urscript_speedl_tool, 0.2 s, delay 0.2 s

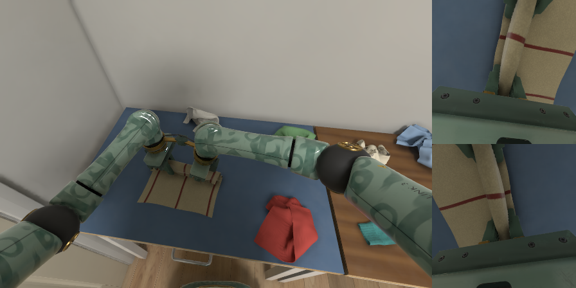R -57 587 327, -20 98 5, 26 1 97, 17. L -152 586 351, 19 98 -6, -25 -1 -97, 17. Base. Head 0 52. Camera 1383, 0 79 62, 100 0 0

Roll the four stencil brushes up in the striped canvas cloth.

speedl(in_tool([-0.001, -0.003, 0.000, 0.00, 0.00, 0.00]), a=5) # right
rq_move(230) # right
speedl(in_tool([0.000, 0.004, 0.003, -0.01, 0.00, 0.01]), a=5) # left
rq_move(230) # left
set_base([0.000, 0.000, 0.00])
set_head([0.00, 0.00])
